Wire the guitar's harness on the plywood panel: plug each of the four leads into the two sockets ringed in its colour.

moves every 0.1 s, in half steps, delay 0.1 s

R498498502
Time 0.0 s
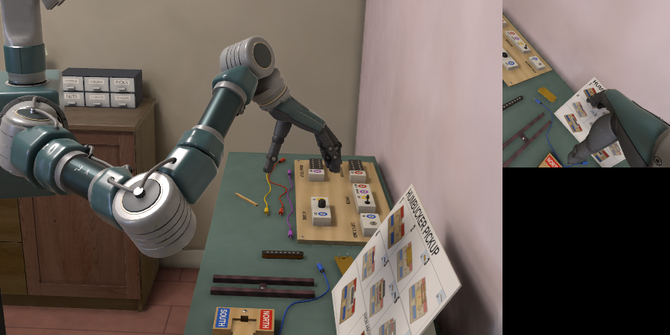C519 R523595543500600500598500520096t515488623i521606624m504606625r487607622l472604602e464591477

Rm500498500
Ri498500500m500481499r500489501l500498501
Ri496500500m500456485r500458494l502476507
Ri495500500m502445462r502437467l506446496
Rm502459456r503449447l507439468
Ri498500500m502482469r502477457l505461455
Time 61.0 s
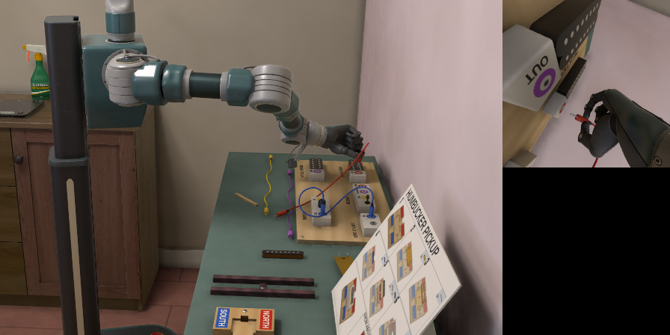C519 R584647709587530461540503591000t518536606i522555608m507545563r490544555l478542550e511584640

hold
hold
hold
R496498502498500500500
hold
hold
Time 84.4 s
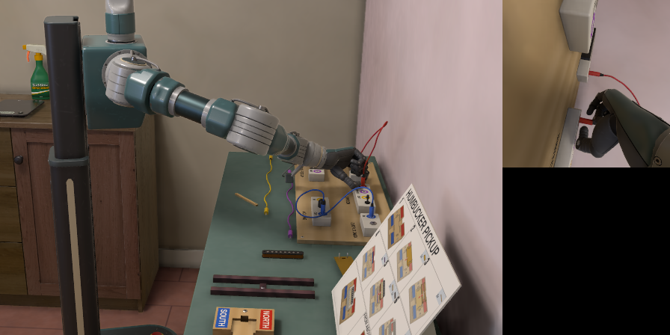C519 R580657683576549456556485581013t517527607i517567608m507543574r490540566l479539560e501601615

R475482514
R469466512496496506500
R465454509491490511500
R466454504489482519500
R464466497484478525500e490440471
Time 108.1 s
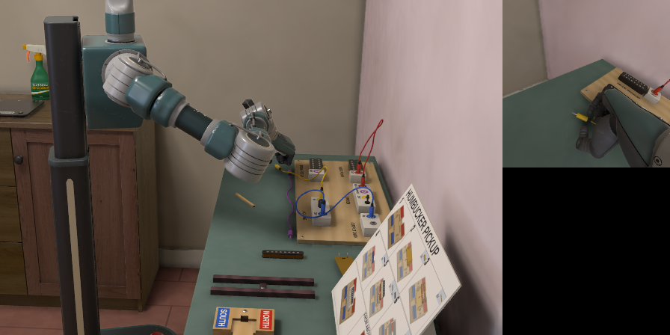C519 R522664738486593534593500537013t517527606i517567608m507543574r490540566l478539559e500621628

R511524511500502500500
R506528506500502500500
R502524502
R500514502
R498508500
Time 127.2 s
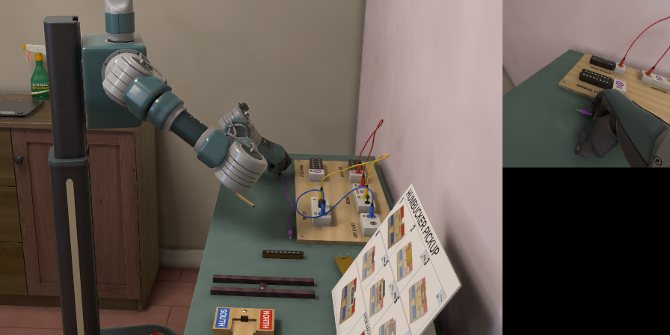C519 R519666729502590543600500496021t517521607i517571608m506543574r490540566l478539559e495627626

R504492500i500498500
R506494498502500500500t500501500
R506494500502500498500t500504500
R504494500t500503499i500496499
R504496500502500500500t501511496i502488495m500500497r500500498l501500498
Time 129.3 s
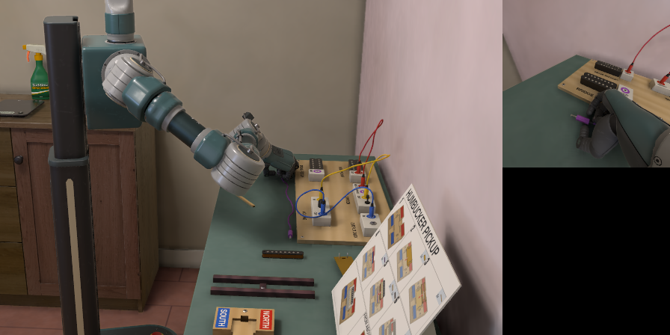C519 R525670728502588547599493510012t517528606i518566608m506543574r490540566l479539559e493626620

Ri500495500
R500502500500500500500t500503500i501495500
Rt500502500i501495500
R500502500t500502500i501495500
Rt499502500i500495500
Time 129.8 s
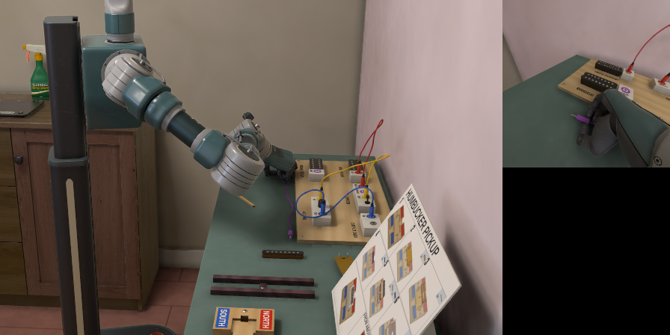C519 R525670728501588547599493510004t518533606i518560608m506543574r490540566l479539559e493626620

Rt499503500i500495500
Rt499499500i500499499
Rt500507496i502491494m500500498r500500499l500500499
Rt502516490i504484488m500500497r500500497l500500497
Rt503523485i505480484m500500497
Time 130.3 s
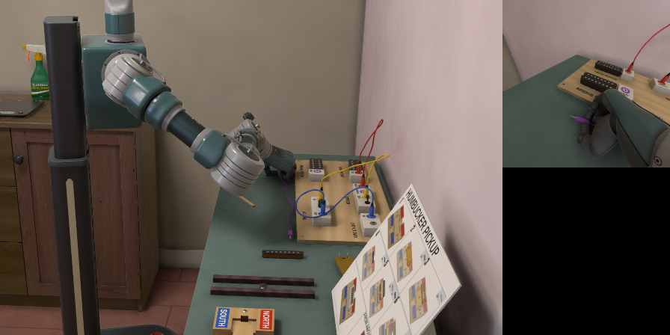C519 R525670728501588547599493510000t518534606i519555608m506543574r490540566l479539559e493626620

Rt502520487i504481486m500500497r500500497
Rt502517491i504483490m500500497r500500497l501501498
Rt501512494i503487493m500500497l501501498
Rt500510495i502489494m500500497r500500497l500500498
Rt501513493i503487492m500500497r500500497l500500498
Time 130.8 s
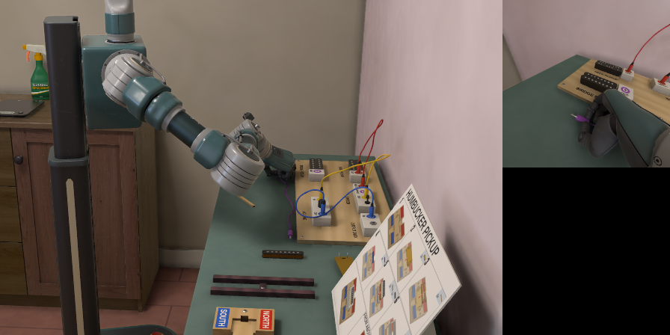C519 R526670728501588547599493510000t518535606i519555608m507543569r490540561l479540555e493626620

R498502502t501515491i503485490m500500497l500500498
Rt502517489i503483488m500500497r500501497l500501498
Rt502520487i504481486m500500497l500501498
Rt503522486i505480484m500501498
Rt503522485i505479483r499501499l500501499
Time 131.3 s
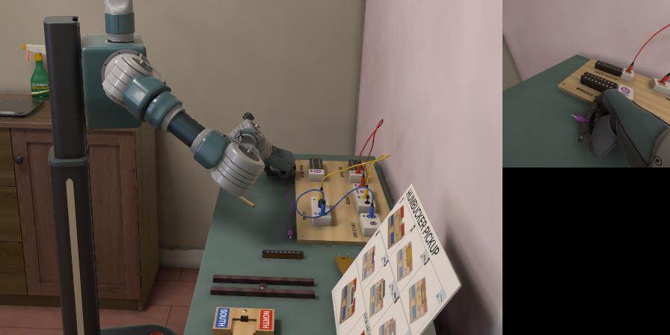C519 R525670728501588547599493510000t518535606i519555608m507543564r491541557l479541552e493626620

Rm500501499
Rr499502499
hold
hold
R498492502
R498478500
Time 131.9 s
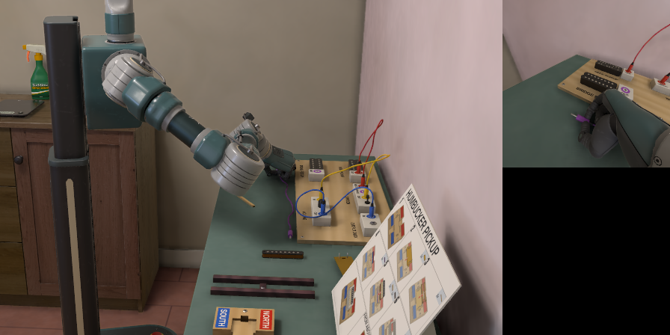C519 R525670728501588547599493510000t518536606i519555608m507545563r490543556l478542551e493626620

R502454496496500500500t503520487i505480485
R507434492492500499500t502516490i504483489m500501499r500501499l500500499
R517414481482500497500t501512493i503487492m500501498e532438500
R528404470472500496500t501510495i502489494m500501499e538422503
R537410459464500495500t501511494i503488493e536418507
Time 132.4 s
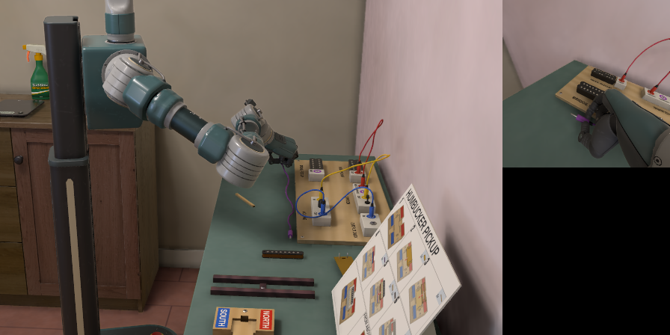C519 R527658726502591542599493510000t518536606i519555608m507546562r490543555l478542550e497619620

R537426455460500497500i502488492m500500501l500500501
R540442453458500497500i501489492
R542452453458500497500t501511494i502490493
R542462453458500497500r500500501
R542468453458502495500l501500500
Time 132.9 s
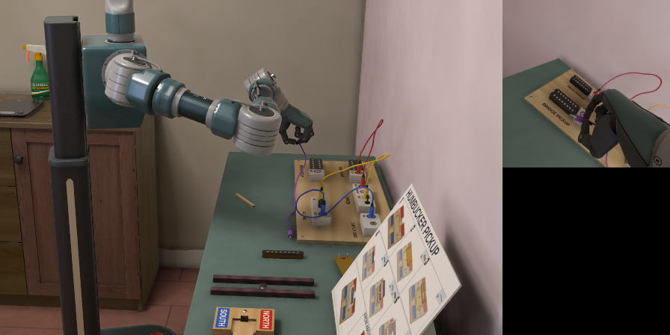C519 R538640713505599510599494512000t518535606i522555608m507546562r490544555l477542551e504602622

R542474453458502495500
R540480453458500495500t503512493i497489493m500499501e511462517
R542484453458500495500t504511494i497490494e511460519
R542490453456500495500t504512493i498489493
R544492453458502495500t503511494i501490494
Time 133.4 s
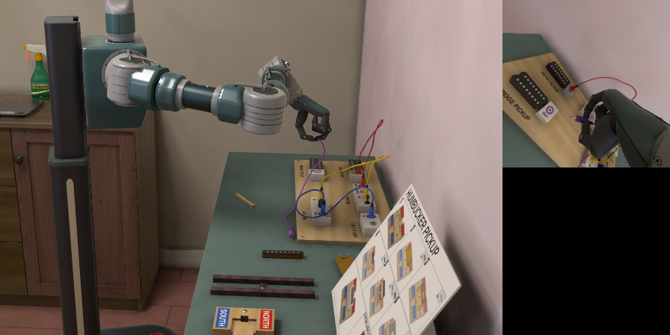C519 R549634699509596474599495513000t518535606i520554608m507545563r490544556l478542551e507591626

R543496455458500495500t502512493i503489493
R543502455458500497500i502489493
R544506453458500497500
R546510453458500495500t501514492i503487492
R546516453458500495500t502517490i502484489
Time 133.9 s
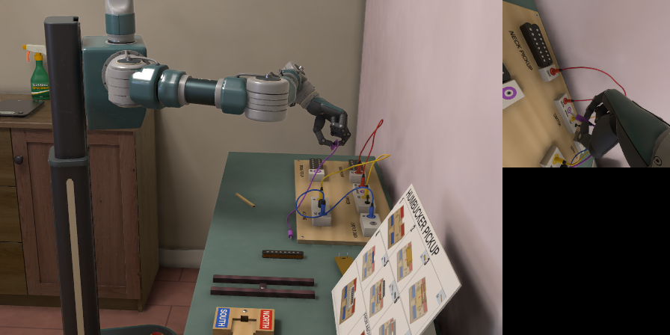C519 R561633685511580441599497514000t519535606i521555608m507545563r490544556l478542551e509587631

R549524455458500495500t502519488i502482487e506498525
R551534456460500495500t502521487i504481486
R549542461464500495500t503523485i505479484
R542550469470500496500
R533548482480500497500t502523485i505477482
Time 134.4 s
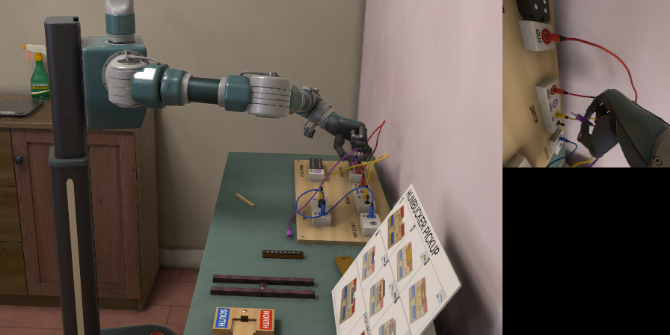C519 R574640672513554417599498514000t519536606i519555608m507545563r490544556l478542551e511588637

R521540489490500497500
R510526499
R504514500t502520487i505480485m500501499r500500499
R502506502t501516491i504483489m500501498l500500499
Rt500512494i502487492
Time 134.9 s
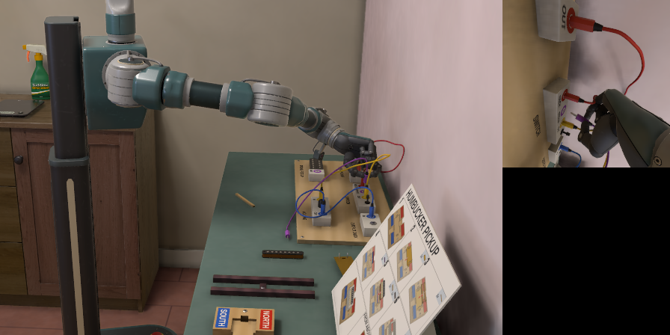C519 R580648669513546412599498514000t519536606i519554609m507545563r490544556l478542551e511594642

Ri503487492
Rm500500501
hold
hold
R498502502496500504500
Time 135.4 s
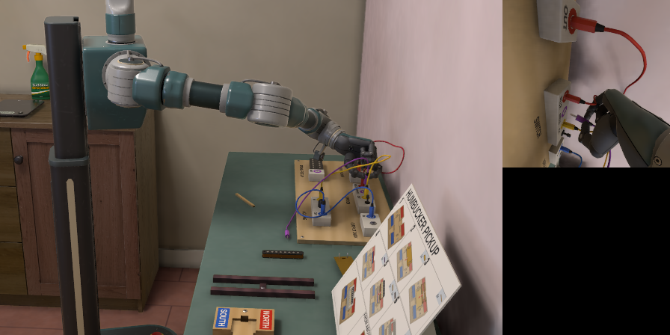C519 R580649669513546412599498514000t518536606i519555609m507546562r490543555l478542550e511594642

R498504504494498506500
R496508504494498506500
R496510502
R498508502
R498504502
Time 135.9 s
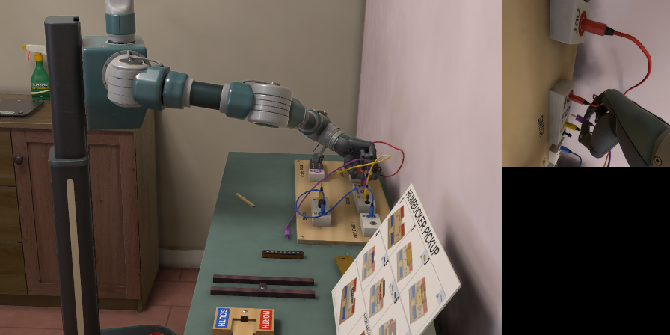C519 R580650670513543411599502515000t518536606i519555609m507546562r490543555l478542550e511595643

hold
hold
hold
hold
hold
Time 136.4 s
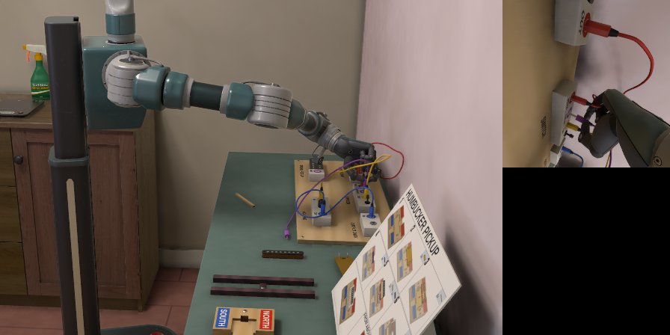C519 R580651670513543411599502515000t518536607i519554609m507546562r490543555l478542550e511595643

hold
hold
hold
hold
R500500502
hold
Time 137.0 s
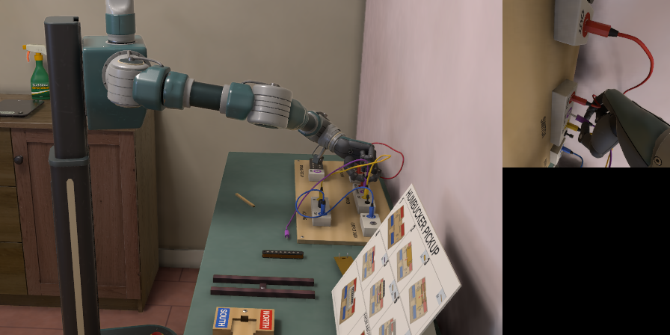C519 R580651670513543411599502515000t518535607i519554609m507546562r490543555l478542550e511595643

R500504502
R498504502
R498504502
R498504502
hold
